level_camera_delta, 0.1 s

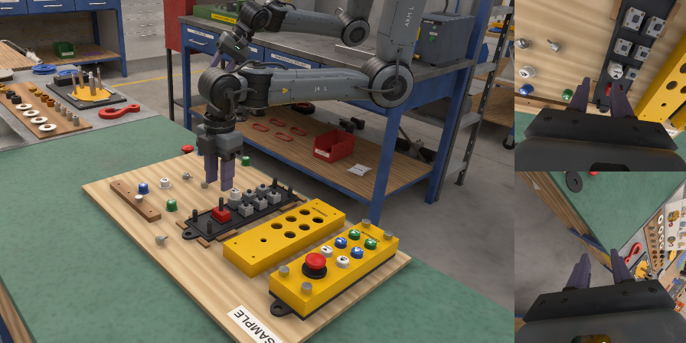R -109 382 1351, -53 84 -10, -80 -53 -26, 38. L -61 474 847, 0 100 0, 73 0 -68, 37. Base. Camera 565, 2 47 88, 100 -5 0

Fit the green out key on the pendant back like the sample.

R499500500 L445501499500481500500 B500500500
